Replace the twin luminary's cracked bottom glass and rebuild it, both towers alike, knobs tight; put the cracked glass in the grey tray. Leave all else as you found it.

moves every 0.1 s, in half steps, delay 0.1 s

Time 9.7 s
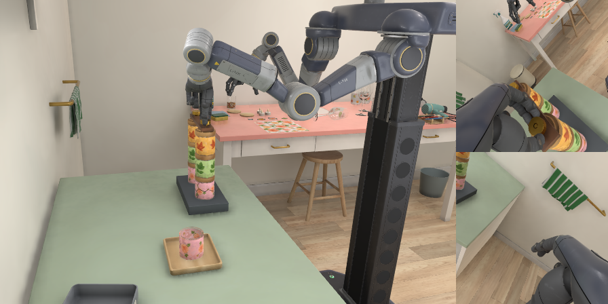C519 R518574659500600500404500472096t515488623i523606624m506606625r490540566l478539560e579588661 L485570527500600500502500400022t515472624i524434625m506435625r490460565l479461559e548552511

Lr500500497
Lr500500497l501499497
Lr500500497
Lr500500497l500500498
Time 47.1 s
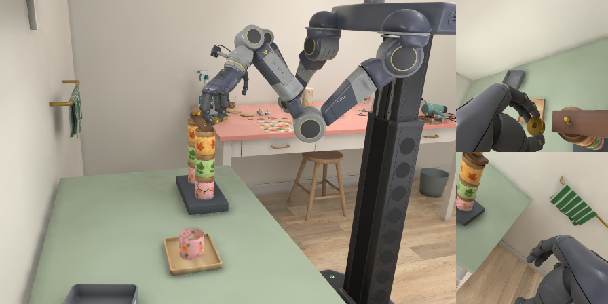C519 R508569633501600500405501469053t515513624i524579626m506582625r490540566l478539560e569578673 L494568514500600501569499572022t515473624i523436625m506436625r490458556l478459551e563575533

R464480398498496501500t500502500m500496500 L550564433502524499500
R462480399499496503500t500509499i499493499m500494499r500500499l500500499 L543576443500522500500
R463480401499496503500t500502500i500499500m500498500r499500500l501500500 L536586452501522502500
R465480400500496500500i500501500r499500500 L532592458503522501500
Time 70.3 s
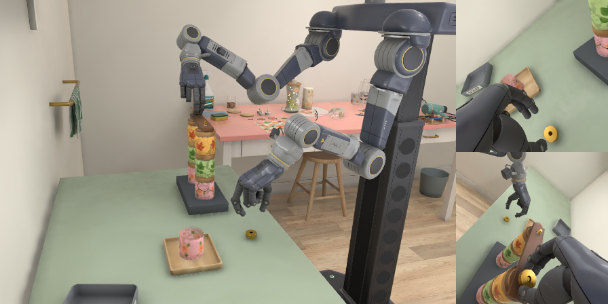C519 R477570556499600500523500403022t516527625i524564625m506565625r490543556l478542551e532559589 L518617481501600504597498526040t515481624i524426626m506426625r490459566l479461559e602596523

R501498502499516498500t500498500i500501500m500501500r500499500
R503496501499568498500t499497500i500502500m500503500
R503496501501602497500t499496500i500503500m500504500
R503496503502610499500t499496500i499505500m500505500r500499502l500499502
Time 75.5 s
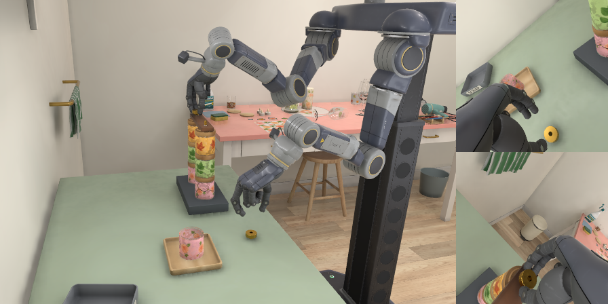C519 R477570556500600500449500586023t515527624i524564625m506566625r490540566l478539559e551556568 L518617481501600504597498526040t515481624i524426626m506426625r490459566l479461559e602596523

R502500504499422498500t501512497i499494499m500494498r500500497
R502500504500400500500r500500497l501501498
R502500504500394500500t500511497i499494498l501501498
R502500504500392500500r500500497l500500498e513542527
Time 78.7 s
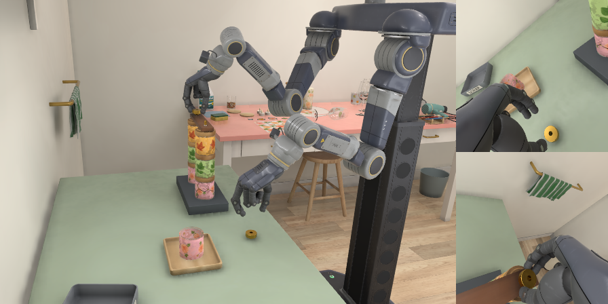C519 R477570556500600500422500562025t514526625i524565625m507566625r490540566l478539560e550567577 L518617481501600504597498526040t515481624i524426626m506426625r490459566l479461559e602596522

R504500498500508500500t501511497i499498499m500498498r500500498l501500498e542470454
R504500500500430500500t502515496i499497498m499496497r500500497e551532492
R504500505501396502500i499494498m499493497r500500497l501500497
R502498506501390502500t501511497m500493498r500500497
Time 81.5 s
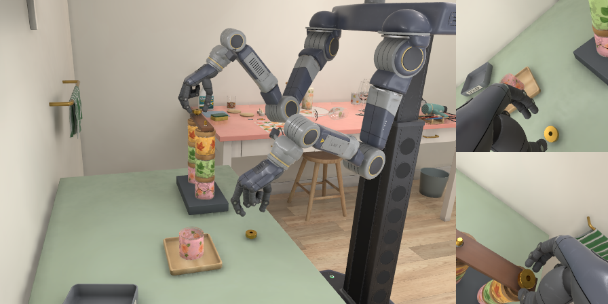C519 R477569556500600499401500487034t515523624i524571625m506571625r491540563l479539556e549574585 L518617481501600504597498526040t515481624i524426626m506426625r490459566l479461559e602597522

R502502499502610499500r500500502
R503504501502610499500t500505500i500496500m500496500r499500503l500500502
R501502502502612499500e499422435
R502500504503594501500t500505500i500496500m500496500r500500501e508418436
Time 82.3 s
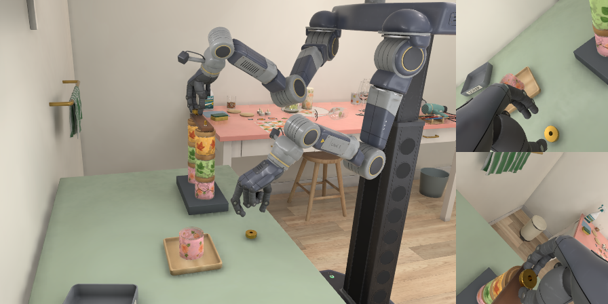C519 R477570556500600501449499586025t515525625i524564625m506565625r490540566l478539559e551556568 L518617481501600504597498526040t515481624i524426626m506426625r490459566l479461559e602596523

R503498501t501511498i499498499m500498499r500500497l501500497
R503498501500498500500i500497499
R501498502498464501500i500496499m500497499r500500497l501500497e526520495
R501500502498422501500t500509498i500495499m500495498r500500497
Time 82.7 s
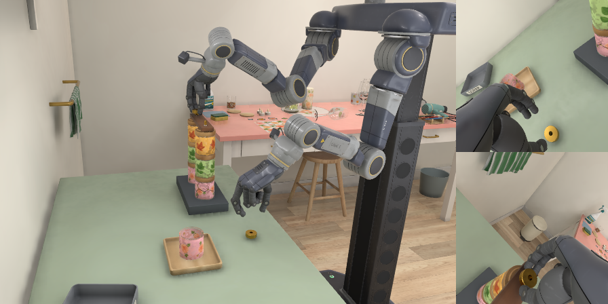C519 R477570555500600501449499586023t515528624i523565625m506566625r490540564l479539557e551556568 L518617481501600504597498526040t515481624i524426626m506426625r490459566l479461559e602596523

R502500504500402500500t500509498r500500497l500500498
R502498504500396500500t500511497i499495499m500494498r500500497l500500498e522552528
R502500504500396500500t500512497i499494499r500500497l500500498
R502500504500396500500l500501498
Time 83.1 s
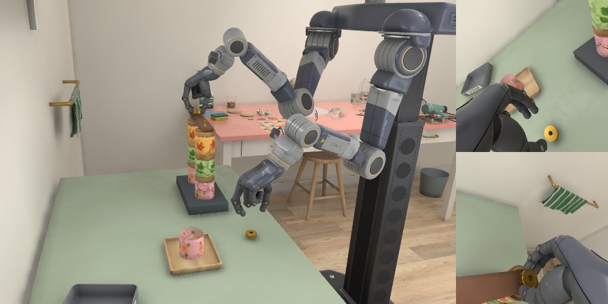C519 R477570555500600500403500525022t516528624i524564625m506565625r491540560l479539554e558567572 L518617481501600504597498526040t515481624i524426626m506426625r490459566l479461559e602596523

R502500504500396500500r500501498l500501498
R502500504500396500500t500513497
R500500504500396500500
R499500503500394500500i499495498r499501499l500501499e449478517
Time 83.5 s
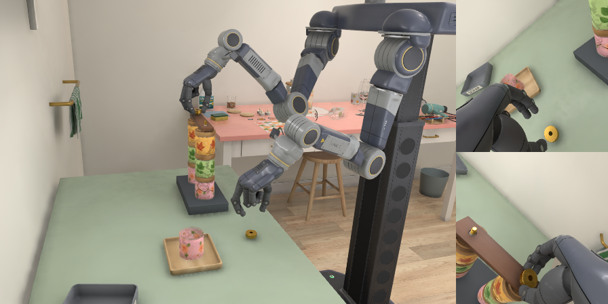C519 R478570555500600500414500449022t516528624i524564625m506565625r491541558l479540552e555571578 L518617481501600504597498526040t515481624i524426626m506426625r490459566l479461559e602596522

R499500503500394500500
R501500502499398498500t499511497i499496499m500496499
R500498504499426498500t500505499i500498500m500498500
R499498503499466498500t500499500i500501500m500501500r501499501l500499501
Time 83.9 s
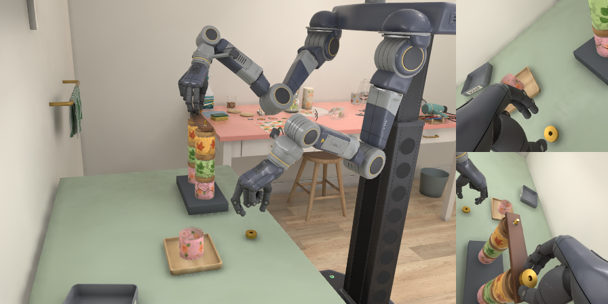C519 R477570556500600500472500404022t517527625i524564625m507565625r490541557l478541551e543565582 L518617481501600504597498526040t515481624i524426626m506426625r490459566l479461559e602596523

R501498502500522500500t499498500i500501500m500502500
R503496501500574500500t498497500i500503500m500503500
R503496501499602498500t499497500i500504500m500504500
R503496503499606498500t499497500i500505500m500504500r500500502l501500502
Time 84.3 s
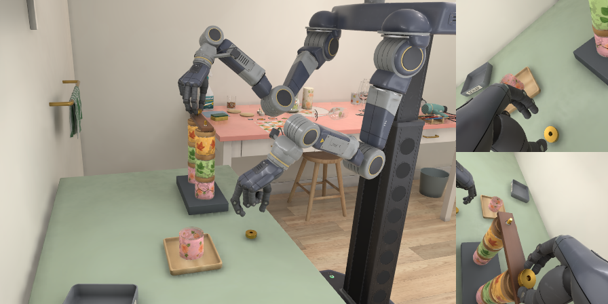C519 R477569556500600500446500416028t516524625i524567625m507567625r491540558l478540552e544567582 L518617481501600504597498526040t515481624i524426626m506426625r490459566l479461559e602596523

R503496503502606499500l500500503
R503498501502608499500m500502500r499501504l500499503
R502500499502608499500r499500504l501498503
R502500499502606499500l501498503
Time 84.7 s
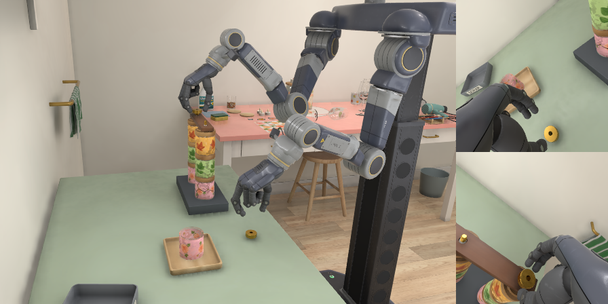C519 R477569556500600499402500481034t516522625i524571625m507571625r490541561l478540555e555571577 L518617481501600504597498526040t515481624i524426626m506426625r490459566l479461559e602596523

R501500502502606499500r500500502
R501502502502608499500t499504500i500497500m500498500r500500503l500501503
R501502502503608501500t499507500i500495500m500495500
R502502504501604502500i500495500e477424462
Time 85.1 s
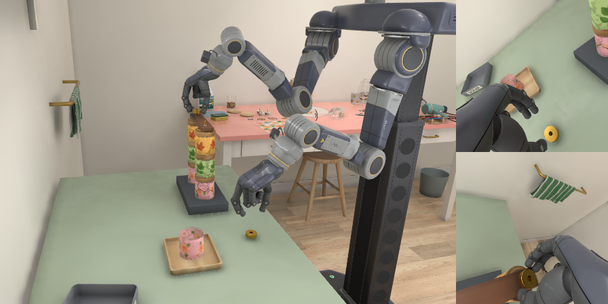C519 R477569555501600500419501558031t515524625i524570625m507570625r490540565l479539559e556565571 L518617481501600504597498526040t515481624i524426626m506426625r490459566l479461559e602596523

R502500504501570502500t500506500i500495500m500495500
R503498501500526500500t501501499i500495500m500495500
Rt501504499i500499500m500499500e498492496
Rt502509498i499498499m500497499r500500499l500500499
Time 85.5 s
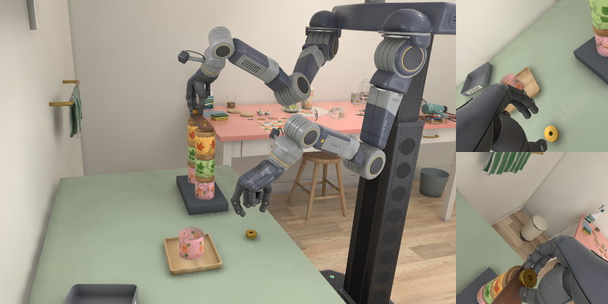C519 R477570556500600500449500586025t514526625i524565626m507566626r490540566l479539560e553554566 L518617481501600504597498526040t515481624i524426626m506426625r490459566l479461559e602596523

R503500501500500500500t502515496i499496498m499496498r500500497l501500497
Rt502516496i499495498m499495498
R502498504500498500500i499494498m500494497r500500497l501501497
R500500504498464501500r500500497l501500498
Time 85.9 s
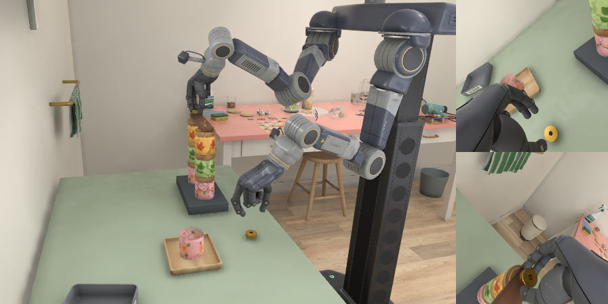C519 R477570555500600501449500586023t514528624i524565625m506566625r490540563l479539557e553554565 L518617481501600504597498526040t515481624i524426626m506426625r490459566l479461559e602597523

R500500504498424501500l500500498
R502498504500402500500t501514496i499494499r500500497l500500498
R502498504500396500500
R499498503500396500500r500501497l500501498e515540524
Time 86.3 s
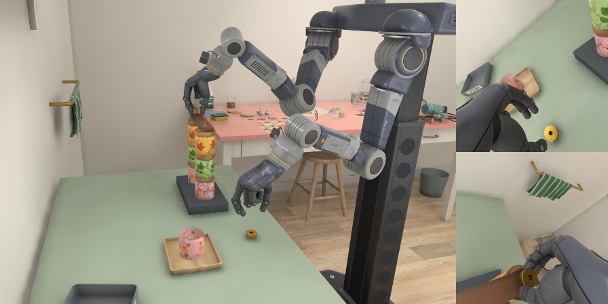C519 R478570555501600500410501545022t515528624i524565625m507565625r490540560l479540554e558563569 L518617481501600504597498526040t515481624i524426626m506426625r490459566l479461559e602597523

R499500503501396502500
R502498504501398502500
R502498504500398500500t500515496r500501498l500501498
R499500503499396498500
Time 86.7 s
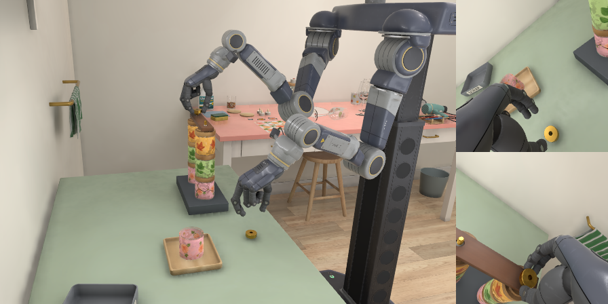C519 R478570556500600501405500469022t514528624i524564625m507565625r490541558l479541553e558570574 L518617481501600504597498526040t515481624i524426626m506426625r490459566l479461559e602596522

R501498502497396499500
R501498502498396501500r499501499e440468517
R499496503500396500500
R501494502499396498500
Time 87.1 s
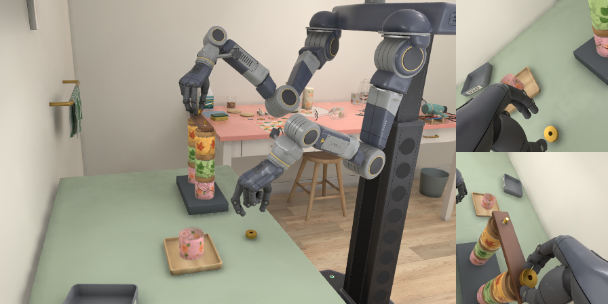C519 R477570556499600500455500411022t514528624i524564625m507565625r490542556l478542551e548566578 L518617481501600504597498526040t515481624i524426626m506426625r490459566l479461559e602597522

R501494502499400498500
R501496502499432498500
R501498502499472498500
hold
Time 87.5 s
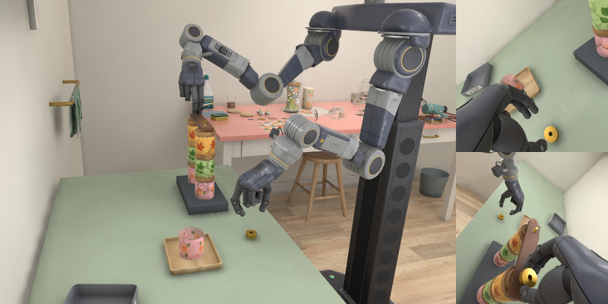C519 R477569556500600500513500401023t514528624i524565625m507565625r490542556l478542551e535557584 L518617481501600504597498526040t515481624i524426626m506426625r490459566l479461559e602597522

R503498501500500500500
hold
R501498502 Lt500502500i500498500m500497500
R501486502e485504526 L498492505t500509500i500491500m500491500
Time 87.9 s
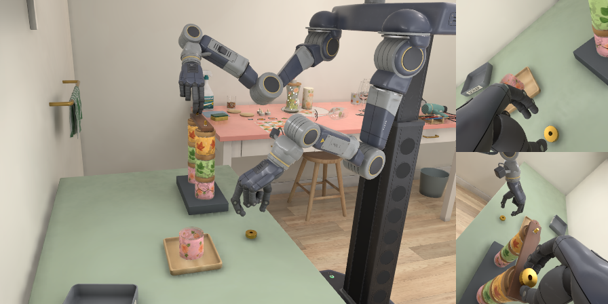C519 R477569556500600500514500401023t514528624i524565625m507565625r490542556l478542551e534557584 L518617481501600504597498526040t515481624i524426626m506426625r490459566l479461559e602597523

R503476501e475508545 L496482512
R505474513500504500500e470514563 L489462524t500506500
R510478528500508500500e472522573 L482444534
R518494553499514498500e482536588 L477426544498500501500
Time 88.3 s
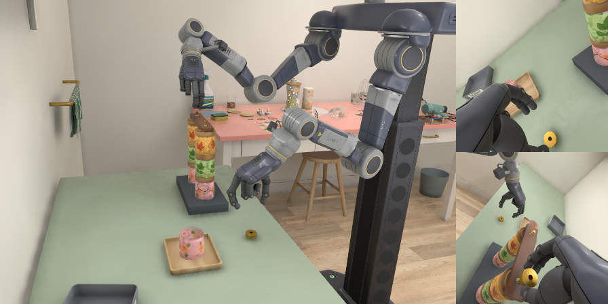C519 R478564557499600500512500401022t513528624i524565625m507566625r490542556l478542551e530559593 L516611484501600504597498526057t515489624i524417626m506417625r490459566l479461559e600596522

R527510575499518498500e498550598 L473416550
R533530588499524498500e517560593 L470412554
R533544590499528498500e537564578 L470412554
R527566575501530497500e551566570 L471414551498500501500
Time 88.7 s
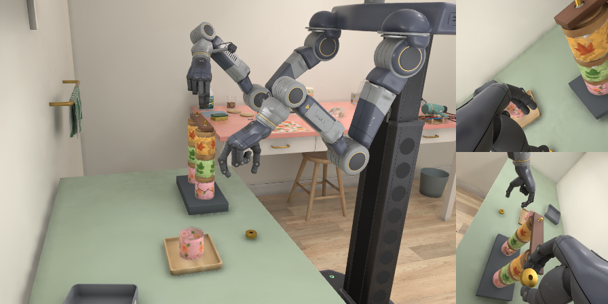C519 R483569574500600500496500400022t513528624i524565625m507566625r490542556l478542551e530570612 L509593495501600503597499526057t515490624i524417626m506417625r490459566l479461559e590593522

R519586555501530497500e564564554 L471414551
R513598536501530497500 L469418554
R509604522502528499500 L466422558
R509608516502526499500 L462432566498500501500
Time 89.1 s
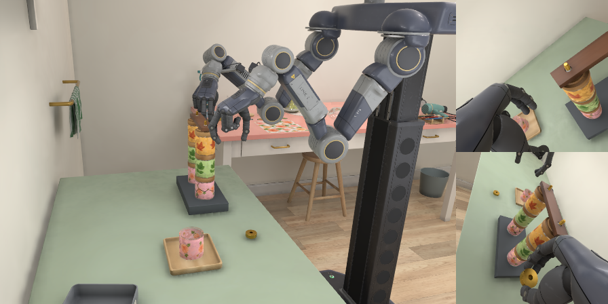C519 R486585584501600500476500403022t513528624i524565625m507566625r490542556l478542551e544584624 L503577506500600502596499526057t515490624i524417626m506417625r490459566l479461559e575585523

R507606517500526500500 L458442572
R507606517501528502500 L455454579
R507606517503528501500 L453466585
R508598514502524499500 L451474585498500501500
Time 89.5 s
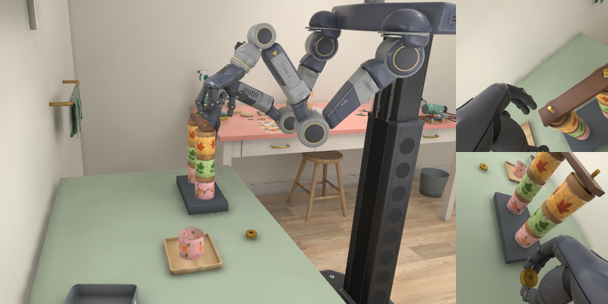C519 R488612588502600500454501411022t513528624i524565625m507566625r490542556l478542551e562593625 L492563524500600501596499526057t515490624i524417626m506417625r490459566l479461559e563575529

R506586510500520500500 L453480580
R505568507501512502500 L462492566
R503552503 L474506546
R502536499 L487516525
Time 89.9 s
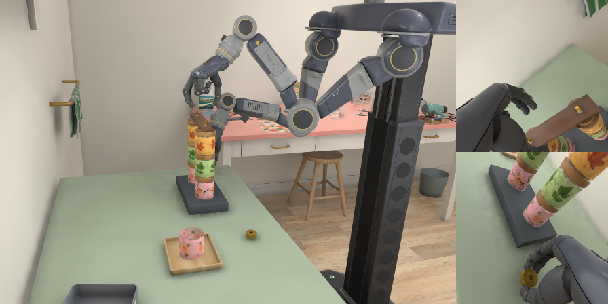C519 R489630591502600501444502417022t513528624i524565625m507566625r490542556l478542551e573596625 L482561540501600500596499527057t515490624i524417626m506417625r490459566l479461559e557568536

R501522497 L497522508
R504508498t502513497r500501500 L503516501
R504500498
R502500499500502500500 L502500499
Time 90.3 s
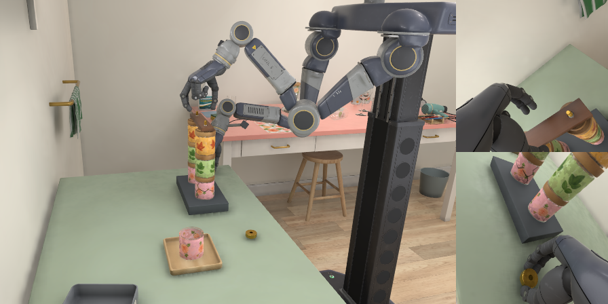C519 R489634590502600501444501417022t513528624i524564625m507566625r490543556l478542551e574597625 L481564542500600500596500527057t515490624i524417626m506417625r490459566l479461559e558569537

R502500499
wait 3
L504498498
L505498496
hold
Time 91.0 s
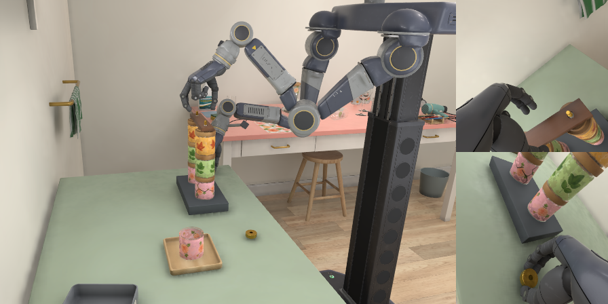C519 R489634590502600501443501418022t513528624i524564625m507566625r490543556l478542551e575597625 L481564542500600500596500526057t515490624i524417626m506417625r490459566l479461559e559569537

hold
hold
R502500499500498500500t502510498i500496499m499496499 L502510495
Rt501503500i500499500m500499500 L501522493t500494500i500504500m500504500
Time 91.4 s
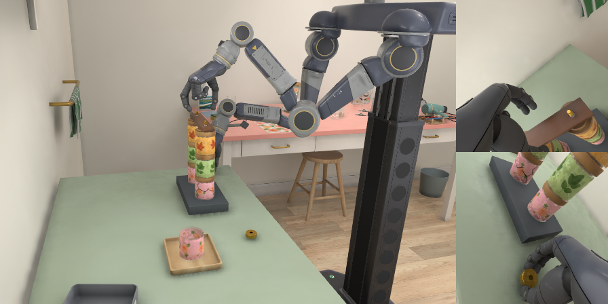C519 R489634590502600501443501418022t513528624i524564625m507566625r490543556l478542551e575597625 L481564542500600500596500526057t515490624i524417626m506417625r490459566l479461559e559569537

R502498499t500499500i500501500m500501500 L501534493500502500500t500493500i500505500m500505500
R502496499 L503538497m500505500
R502486499t500499500i500502500m500502500 L504532498i500501500m500501500
R501472502501502502500t500498500i500503500m500503500 L502520499t500494499i500503499m500503499r500500499l500500499
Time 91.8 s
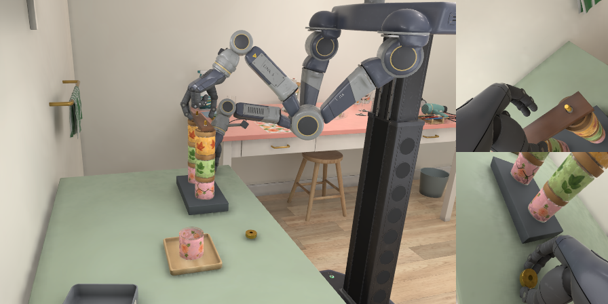C519 R489634590502600501444502417026t513526625i524566626m507567625r490543556l478542551e574597625 L481571541500600500597500526047t515484625i524421626m506422625r490459566l479461559e562573536

R502454510499504503500t500492500i500508500m500508500r500499502l500499501 L502508499t500494500i500508500m500508500r500501500l500500501
R504440524498508501500t501493500m500505500r500497503l501497503 L504502498t500489500i500512500m500512500
R506436550497518503500r500499505l501498505 Lt500494500i500508500m500508500
R507438573495526504500t501499500m500501501r500499503 Lt500497499i500499499m500499499l500500499
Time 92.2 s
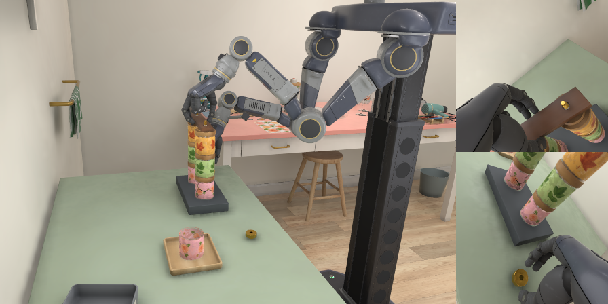C519 R489625593501600500441500419038t513520625i524573626m507574625r490542558l478540552e574597625 L481574541500600500597500526033t515478624i524429626m506429625r490460566l479461560e563575535

R508444577495526504500t501500500r500500502l500500502 Lt501491497i499500499m500500498r500500498l500500497
R509452568495522504500r500499505l500501503 Lt501487497i499502499m500503498r500500497
R507466549497516503500l500500504 Lt501489497i499504499l501500497
R503478529499510503500r500499503l500500503 Lt501488498i499507499m500507499r500500497
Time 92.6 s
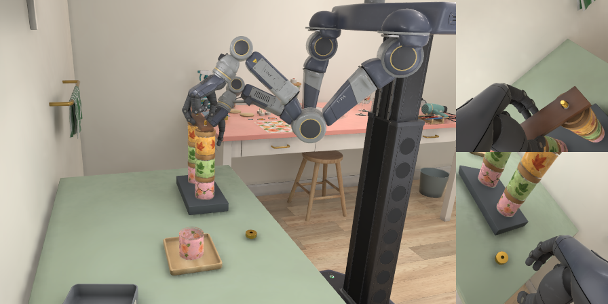C519 R490613609497600496427495432041t515519625i524574626m507575626r490541562l478539556e577597626 L481574541500600500597500526032t515476624i523428625m506429625r490460564l479461557e563575535

R501488513r500500502 Lr500500497l501499498
R502496504r500500501 Li500506499r500500497l500500498
Rl501500500 Lt501487497r500500497l500500498
Lt501486497m499505498l500500498
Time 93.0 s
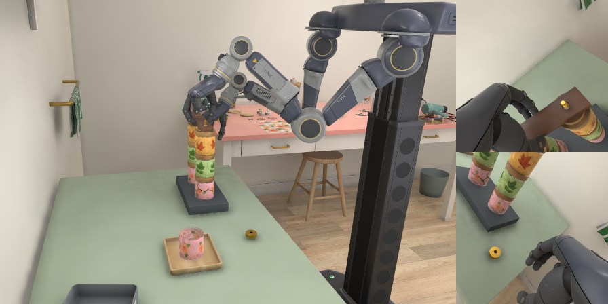C519 R490610613495600496424494435041t515519625i524574626m507575626r490540566l478539559e577597626 L481574541500600500597500526031t515477624i523430625m507430625r491460560l479460555e563575535

Lr499499498l500499498
hold
R503498497
Lr500499499l500499499
hold
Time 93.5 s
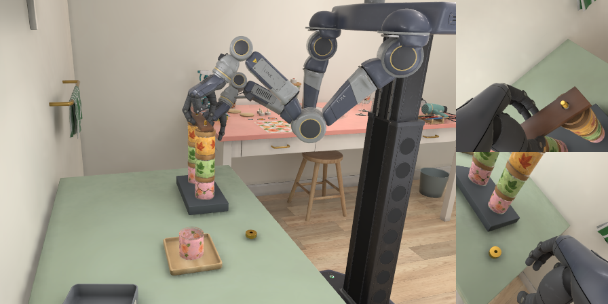C519 R490610613495600496424494435041t515519625i524574626m507575626r490540566l479539559e577597626 L481574541500600500597500526031t515476624i524430625m506430625r490460558l479459552e563575535

hold
R507496491496506500500t500493500i500508500m500507500 L502488499r500499499
R513492479491512499500t500484500i500516500m500516500 L502474499
R524486464485520500500t500484500i500515500m500515500 L504458498
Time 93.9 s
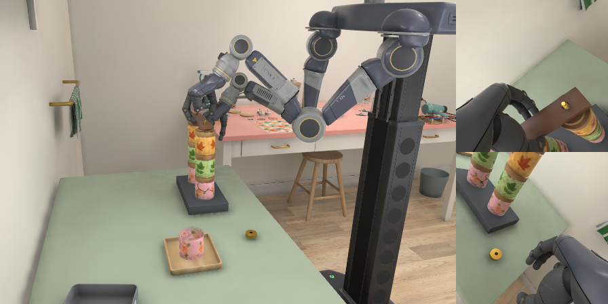C519 R491610611496600494422493438048t515515625i524579626m507579626r490540566l479539559e578597626 L481573541500600500597500526031t515476624i524430625m506430625r490459557l478458551e563574535

R533484449478528498500m500509499 L505450496r500498499
R540480440471534499500 L514460488e487484505
R542480435470538500500 L527476476
R539480434469538498500 L545496457
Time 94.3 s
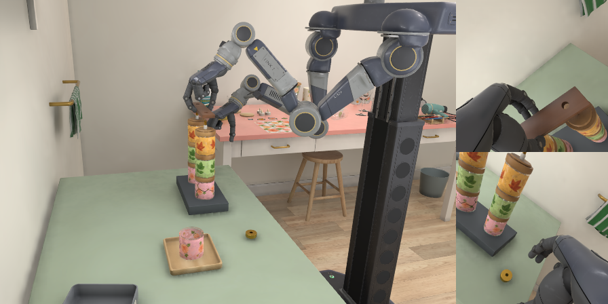C519 R498606599493597477410484459074t515502625i524591626m507591625r490540566l479539559e589598625 L483564539500600500597500525031t515476624i524429625m506430625r490457556l478458551e559570536

R534478431469538498500 L562510441
R527480430469538498500 L571516431
R523480430469538498500 L574518428
R516480428469538498500 L576520427
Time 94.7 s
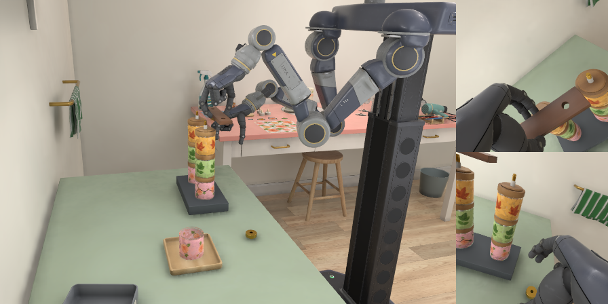C519 R504601584485590458403479491074t515502625i524591626m507591625r490540566l479539559e603596627 L496566526500600500597500526031t515476624i524429625m506429625r490457556l478458551e565577532

R508482427469538498500 L576522427
R501484426469538498500 L570528425
R495482426467540499500 L565534423
R489482427467540499500 L559542423
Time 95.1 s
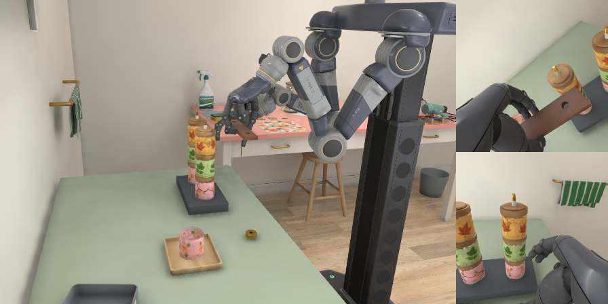C519 R505597567472579445404482523074t515502625i524591626m507591625r490540566l479539559e604596630 L512572510500600500597500526031t515476624i524429625m506429625r490457556l478458551e574585525

R486482426469538498500 L553550424
R484482424469538498500 L544558425
R482484425469538498500 L539564427
R481490434474532500500 L531568429
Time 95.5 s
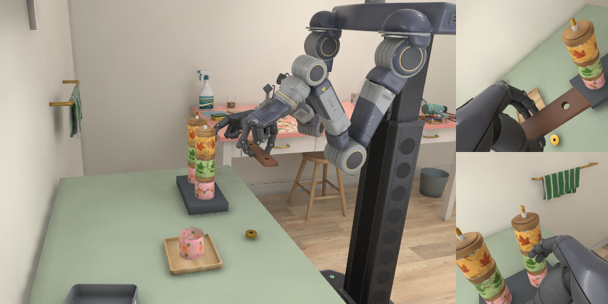C519 R501593549456565438415492553074t515502625i524591626m507591625r490540566l479539559e586598628 L523584493500600501597500526031t515476624i524429625m506429625r490457556l478458551e587592521

R481498445480524500500 L524574429
R484506461488514498500 L522576432
R486510478 L519576436
R492506492497500499500 L518578434
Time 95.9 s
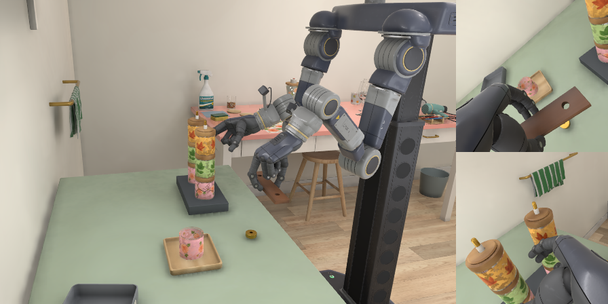C519 R496593538446558439424500566074t515502625i524591626m507591625r490540566l479539559e569595620 L528601477500600501597499526031t515476624i524429625m506429625r490457556l478458551e598595521

R500502500498500501500 L518578434
L518576434
L519574436498498501500
L515568444
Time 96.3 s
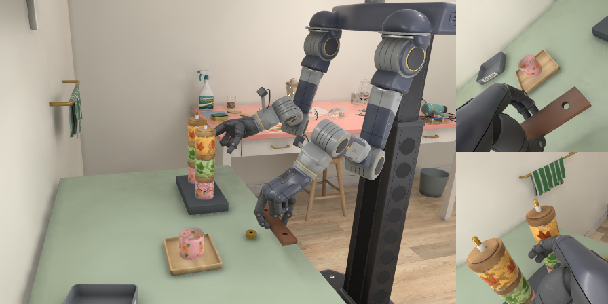C519 R495594537446557438425500566074t515502625i524591626m507591625r490540566l479539559e568595619 L531618462500600501597499526031t515476624i524429625m506429625r490457556l478458551e602596520

R501498502 L512562456
L507552475
L504542494
L503530501
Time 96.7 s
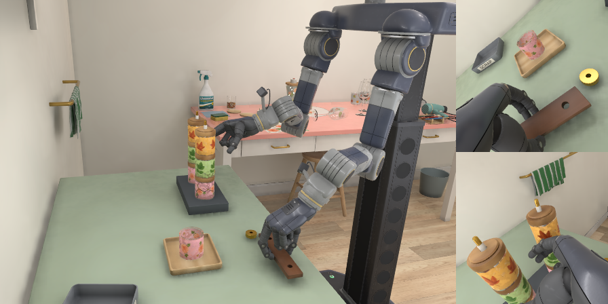C519 R495594537446557438425500566074t515502625i524591626m507591625r490540566l479539559e568595619 L533632453500600500597499526031t515476624i524429625m506429625r490457556l478458551e601596519

L501518502
hold
hold
hold
